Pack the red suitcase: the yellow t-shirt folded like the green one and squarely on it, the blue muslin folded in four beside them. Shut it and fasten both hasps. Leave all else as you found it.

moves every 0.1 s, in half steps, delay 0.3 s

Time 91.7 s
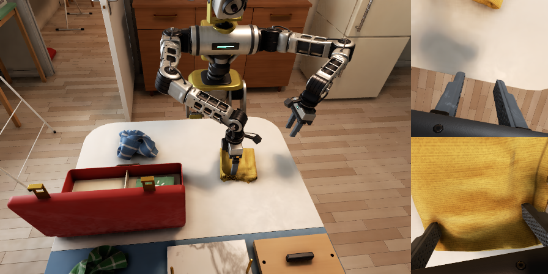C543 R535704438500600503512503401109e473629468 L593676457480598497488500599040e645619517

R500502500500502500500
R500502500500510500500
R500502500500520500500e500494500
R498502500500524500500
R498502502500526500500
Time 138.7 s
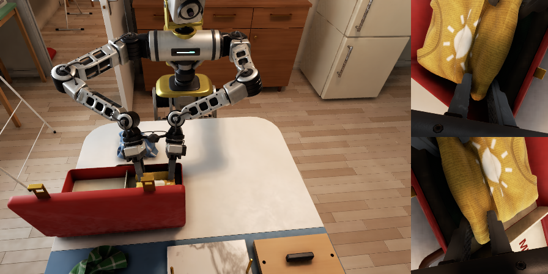C543 R453696406522581445498444417021e380633470 L478696409492580441479556580022e546627465

R497476516e494496506 L497476516502502500500e506478500
R497472520504498500503e490484508 L497470520504502502503e506474500
R497468522510496502500 L497468522508502502500
R497464522512496502500 L497466522512502500500
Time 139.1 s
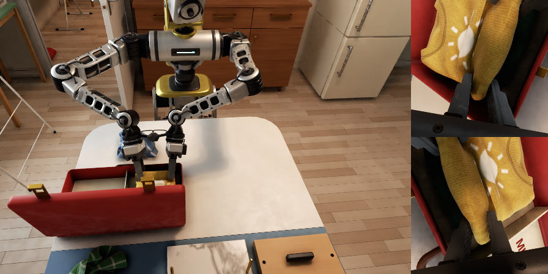C543 R453693407522581445498444417021e378631471 L478693410491581441480556580022e547624465

R497462520516498503497 L497462520518504501497
R497456516522498503500 L497454516522504503500
R500452508526496503500 L500452508524504503500
R502454502524494503500 L500454502524504503500
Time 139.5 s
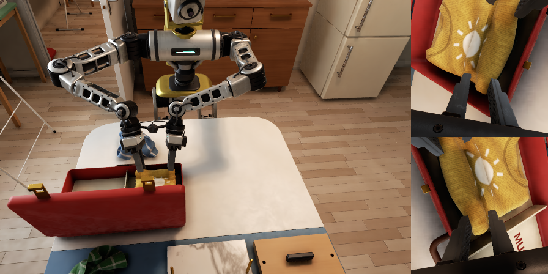C543 R452686412522585452501450413024e377626472 L477686415489585448481550584024e549619465

R502470500516496501500 L500472500516504503500
hold
L500500500500500500503
R500502500500500500503
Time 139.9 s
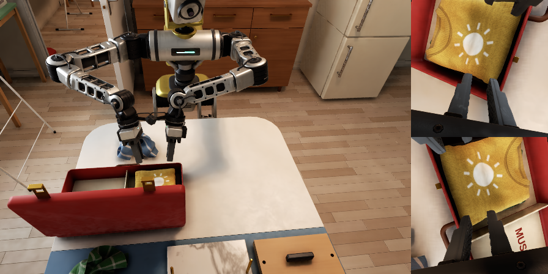C543 R452676413522592467505466406022e379622470 L477676416486592463482534592022e550616466

hold
hold
hold
R486488514504498502511 L495488516506500500511
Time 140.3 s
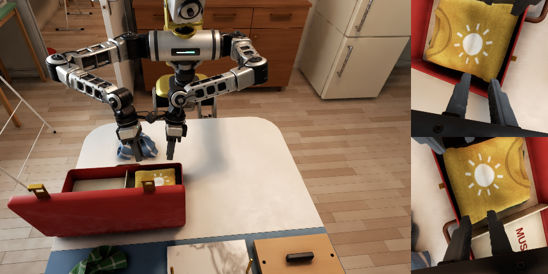C543 R452676413522592469505467406025e379622470 L477676416486592464483534593025e550616466

R471476529508498502527 L493476534510502500527
R461468541512498500500 L491468544512502502500e504478504
R456470545514498502519 L490470550516502503519
R452476550516496503500 L488476556518502501500
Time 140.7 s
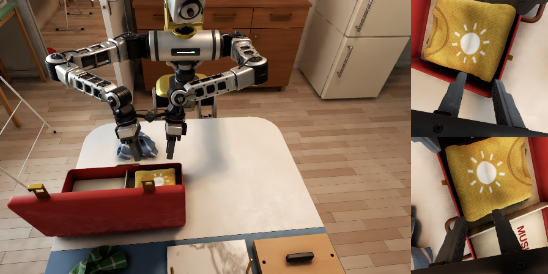C543 R449673416522593472506470405051e377621472 L476673420485593467483530594052e550615466

R450482556518496503511e467490541 L488484562518502501512
R448490560516498503500 L486492568516504503500
R446498562514498502512 L486498568514504502511
R448502564514498502500 L486502568514502500500
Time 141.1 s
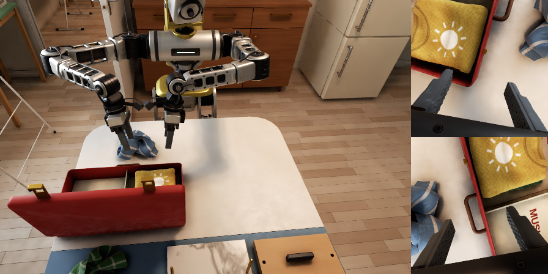C543 R437667429521597484509482402082e370619480 L473667434483597481485517597083e551611467

R450502562514498502509 L486502568514502500509
R454504560514498500500 L486502564512502502500e496498500
R458504559512496500507 L488504560510502502507e494498500
R462504553510498502500 L488506554510502500500e494500500
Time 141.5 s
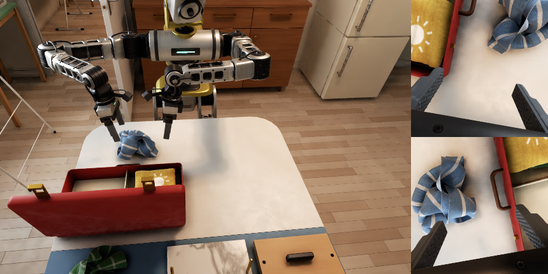C543 R427668441519598493510491401102e362621492 L470668447482598490486508599103e551612467

R469504543508498502500 L490504546510502500500e496500500
R483502523 L495502526
R496500508502500500500
hold
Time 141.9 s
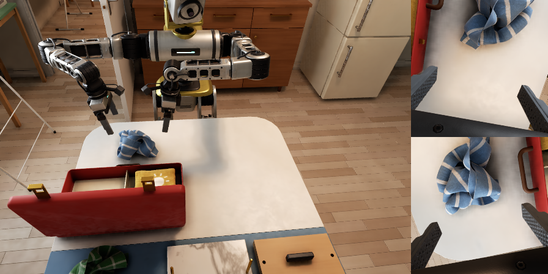C543 R419669453519598501512499401109e358623503 L468669459481598497487501599110e550611467

hold
L494512494500508500490
L490524488500514500476
L489532484500518500500
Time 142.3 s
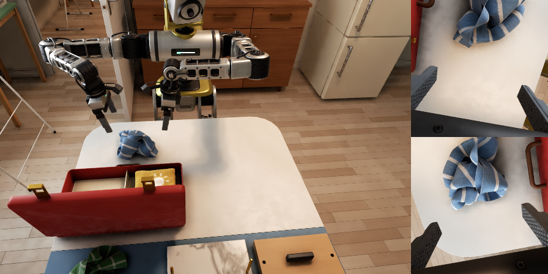C543 R418669454519598502512499401109e357623504 L468669460481598498488500599110e550611467

L489536482500522502484
L487540482500524500500
L487540480500524500486
L487540480500524500500
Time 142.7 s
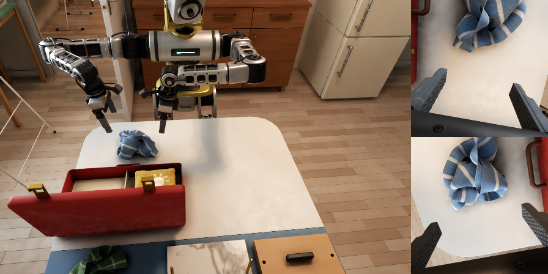C543 R418669454519598502512499401109e358623504 L465675456481598501501500600070e547616466

L487538480500522500489
L489532482500518500500
L490526486498516502500
L496516492498510502500
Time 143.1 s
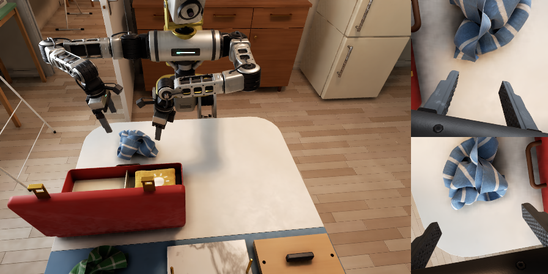C543 R418669454519598502512499401109e358623503 L462685451482598505521499598045e543623465

hold
hold
L496504500500498496497
L492510500498498494493
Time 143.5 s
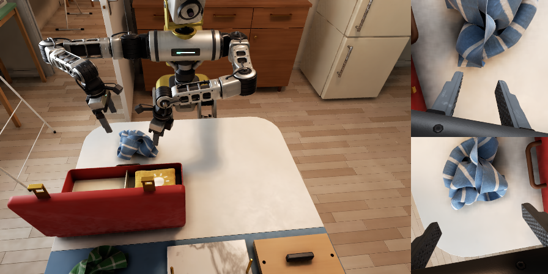C543 R418669454519598502512499401109e358623503 L461688450481598505527500596045e541626464

L490514500498498492500
L494516498498496490495
L494520498498496490500
L494524496496498490495
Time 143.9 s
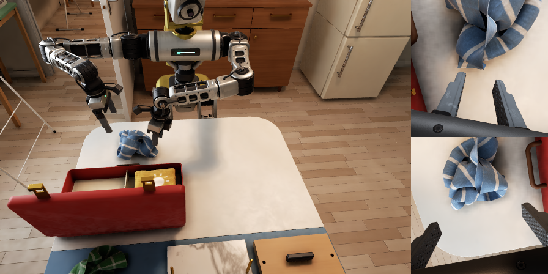C543 R418669454519598502512499401109e358623503 L460689450485599504526500597038e538626464

L496526496496498488500e470496501
L498528498496498488500e470498503
L502530498
L504532498500498498500
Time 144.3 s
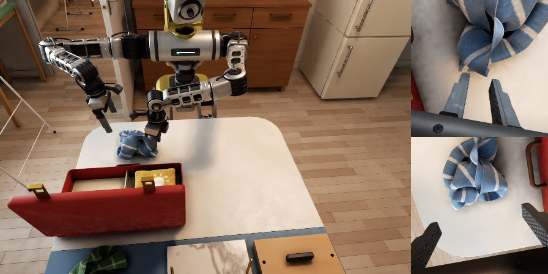C543 R418668454519598502512499401109e358623503 L459695449495600502523500597028e531626465

L506530496
L508526498
L510524498
L510520498
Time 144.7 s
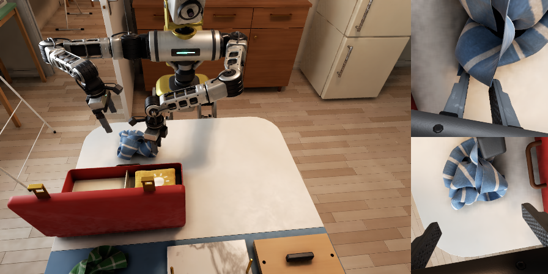C543 R418669454519598502512499401109e358624503 L460701449497600501522500598028e529629465

L506510498
hold
hold
hold
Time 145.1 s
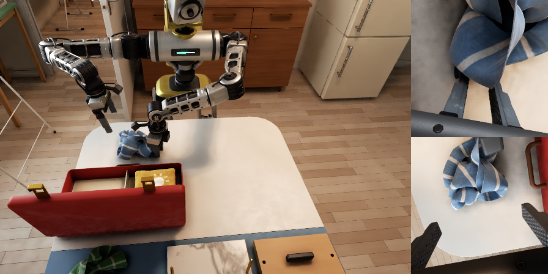C543 R418669454519598502512499401109e358624503 L461705448496600501522500597028e531631465

L500502500
L500504500
L500506500
L500506500
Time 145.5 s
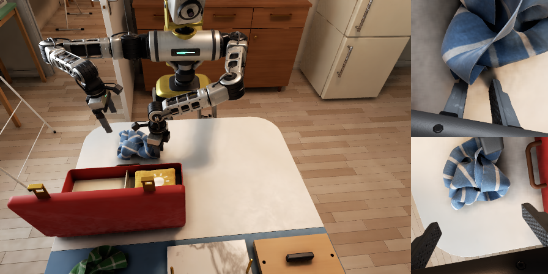C543 R418669454519598502512499401109e358624503 L461705448496600501522500598028e531631465

L500508500
L500506500
hold
hold
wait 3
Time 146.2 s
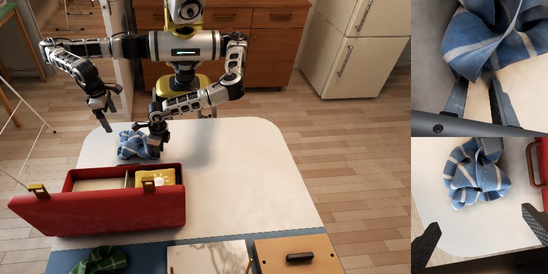C543 R418669454519598502512499401109e358624503 L461706448496600501522500598028e531632465

L504504500
L508504500
L512506500
L518506501
L524506501
L526506501
L526506501
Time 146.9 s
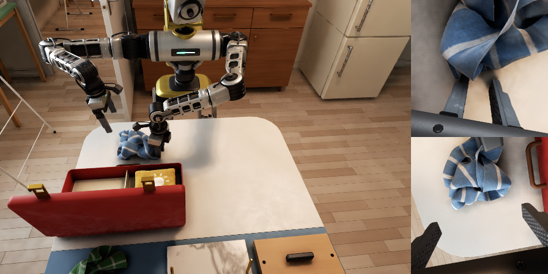C543 R418669454519598502512499401109e358624504 L463706448496600501522500597028e533632465

L526506501
L524508503
L522506501
L516506501
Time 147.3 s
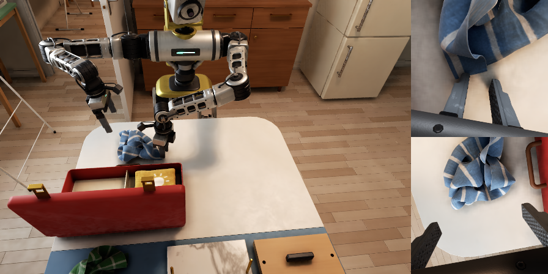C543 R418669454519598502512499401109e358624504 L468706448496600501522500597028e538631465

L510506500
hold
hold
hold
